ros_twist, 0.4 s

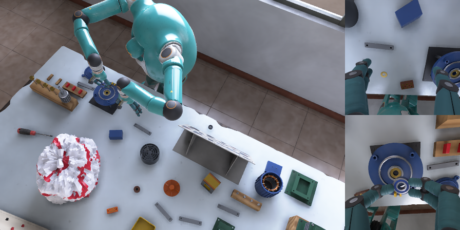R 394 44 127, 0 0 -100, 55 -84 0, 26, tips 0 -25 130, 12 19 131, -12 18 131. L 319 264 151, 0 -1 -100, 56 -83 1, 126, tips 0 75 146, 12 -74 147, -12 -74 147. Base. Camera 489 1031 1529, -24 -39 -89, -89 46 4

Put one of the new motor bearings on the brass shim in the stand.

right_twist: {linear: {x: -0.017, y: 0.050, z: -0.056}, angular: {x: 0.01, y: 0.00, z: 0.05}}
right_gripper: {position: 0.011}
right_thumb: {thumb_x: 0.000, thumb_y: 0.000, thumb_z: 0.000}
right_index: {index_x: 0.000, index_y: 0.000, index_z: 0.000}
right_middle: {middle_x: 0.000, middle_y: 0.000, middle_z: 0.000}
left_twist: {linear: {x: 0.000, y: 0.000, z: 0.000}, angular: {x: 0.00, y: 0.00, z: 0.00}}
left_gripper: {position: 0.126}
left_thumb: {thumb_x: 0.000, thumb_y: 0.000, thumb_z: 0.000}
left_index: {index_x: 0.000, index_y: 0.000, index_z: 0.000}
left_middle: {middle_x: 0.000, middle_y: 0.000, middle_z: 0.000}
cmd_vel: {linear: {x: 0.000, y: 0.000}, angular: {z: 0.000}}
